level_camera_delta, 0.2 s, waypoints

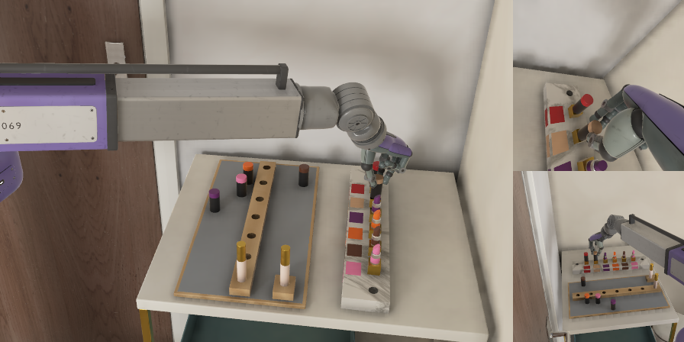R 241 709 1047, 0 100 0, 80 0 61, 12, tips 15 34 122, 24 62 123, 7 60 122, -8 28 64, -17 31 57. Base. Camera 1619, 0 55 83, 100 0 0

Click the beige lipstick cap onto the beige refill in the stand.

R498508501500500500488t503527487i497485495m499486493r500500498l501500501 B500500500
